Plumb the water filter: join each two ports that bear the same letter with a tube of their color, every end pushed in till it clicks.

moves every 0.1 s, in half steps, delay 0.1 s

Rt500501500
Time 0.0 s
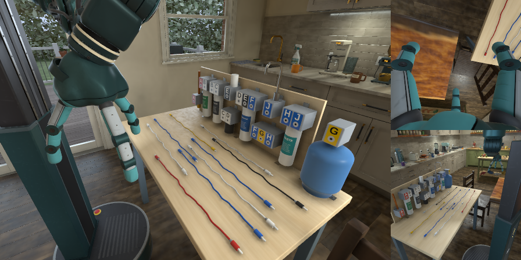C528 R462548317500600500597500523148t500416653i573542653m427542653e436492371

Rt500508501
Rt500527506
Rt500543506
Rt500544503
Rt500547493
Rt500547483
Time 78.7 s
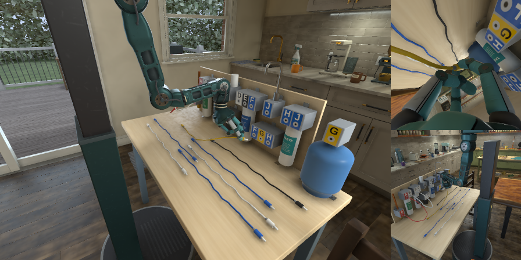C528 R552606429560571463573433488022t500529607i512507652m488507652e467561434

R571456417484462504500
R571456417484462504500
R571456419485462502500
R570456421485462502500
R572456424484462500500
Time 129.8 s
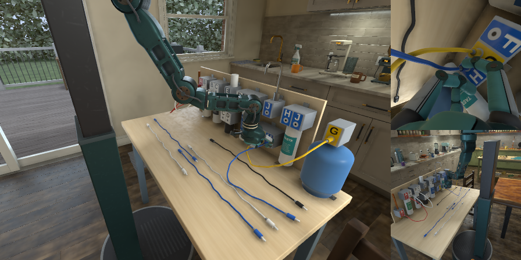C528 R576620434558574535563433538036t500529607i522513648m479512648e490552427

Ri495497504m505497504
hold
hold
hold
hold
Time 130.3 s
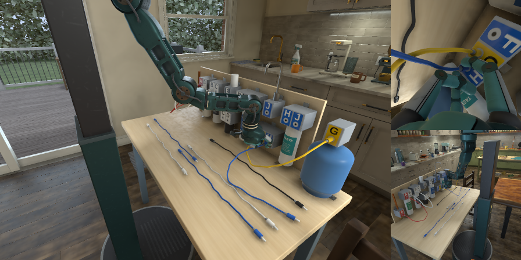C528 R576620434558574535563433538030t500529607i518510653m483510653e490552427

R507498504
R514498508
R516498508
R511500507
hold
R501500502
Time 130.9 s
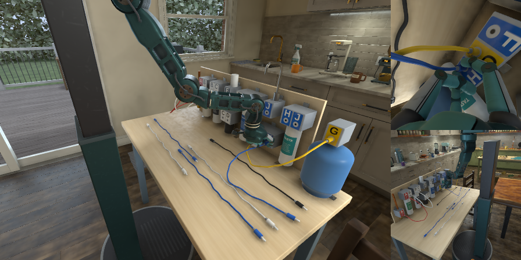C528 R579619435558574535563433538030t500529607i518510653m483510653e493551427

hold
hold
hold
hold
Ri482489493m518490493
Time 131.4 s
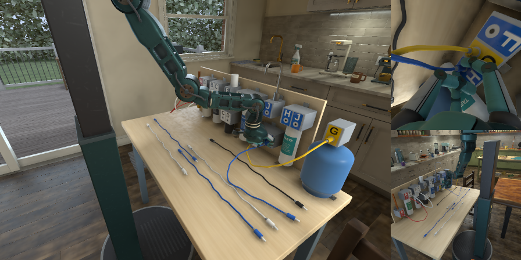C528 R579619436558574535563433538030t500529607i518510653m483510653e493551427

Ri479488490m521488490
Ri479488488m519489489
Ri476486483m524486483
hold
hold
Ri477487484m523487484
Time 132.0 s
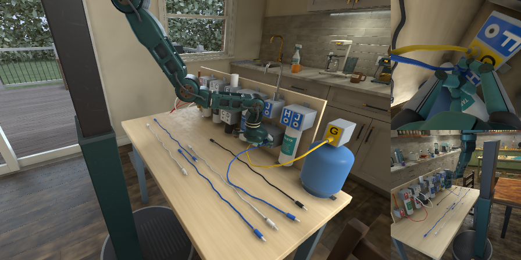C528 R579619436558574535563433538022t500529607i513507652m488507652e493551427

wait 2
Ri484491490m510494492
Ri486492490m507496493
Ri487492490m504498494
Ri489494491m503498495
Ri491495493m502499497
Ri493496495m502499499
hold
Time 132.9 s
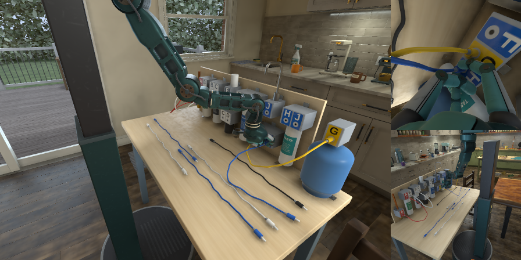C528 R579620436557574535563433538024t500529607i512507649m484509649e493551427

hold
Ri505503505m501499504
Ri507504506m503498504
Ri507504506m505497503
Ri503502503m502499501
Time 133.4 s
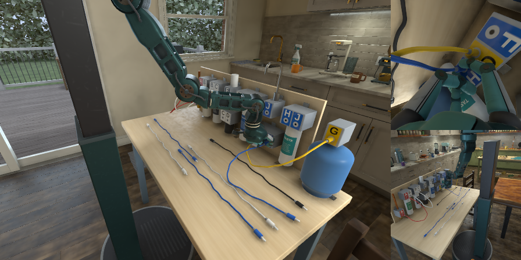C528 R579619435557574535563433538027t500529607i517510654m485509654e493551427

Ri498499499m500500498
Ri496498497m496502497
R501500502m492505498
R501498504i498499498m494503497
Rm499500499
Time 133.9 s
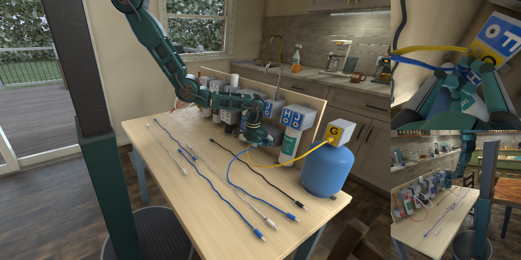C528 R579619436557574535563433538029t500529607i515509653m482510652e493551427

Rm503498500
Rm504498502
hold
R495488497
R486464490i501500500
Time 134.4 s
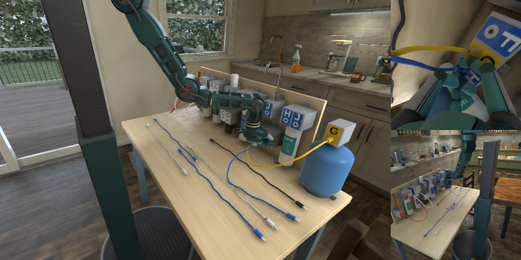C528 R579619436558574535563433538027t500529607i515508652m484509652e492551427

R478444472500504500500
R475438446501512498500
R475444423501518498500
R476450411501520498500
R479456406501522498500
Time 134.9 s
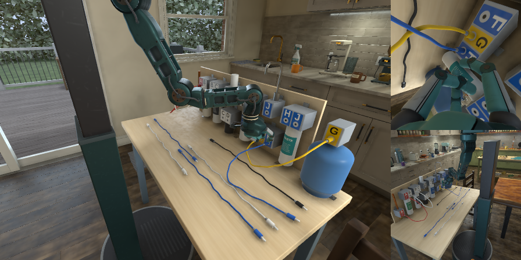C528 R574605423561573530566432533027t500529607i515509652m484509652e485555423

R480464402501526498500
R483472400501528498500
R485478399501530498500
R488486398501532498500
R492492395500534500500
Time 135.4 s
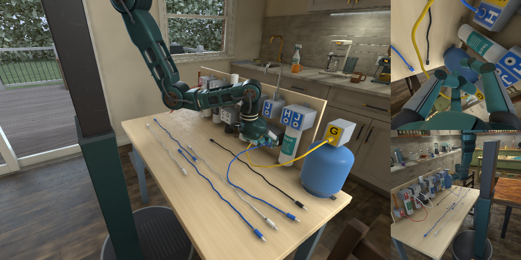C528 R569597397568572515570431515027t500529607i515509652m484509652e482555416

R496500396500536500500
R505504396500536500500
R511508404500534500500
R518510414500532500500
R518512430498528499500
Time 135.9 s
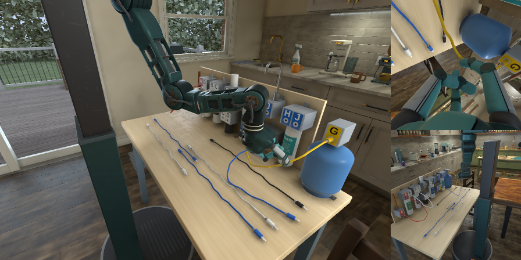C528 R570598371569572494572430493027t500529607i515509652m484509652e487550406

R516510446498522499500
R511506466499514502500
hold
hold
hold
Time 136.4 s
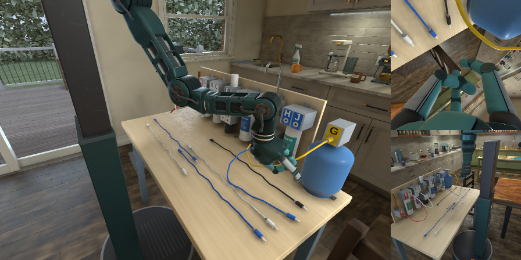C528 R573600360567572485570431484027t500529607i515509652m484509652e491546402

R499500502
R500504500
R500514500e498514501
R500528500e498532501
R500544500e498546501
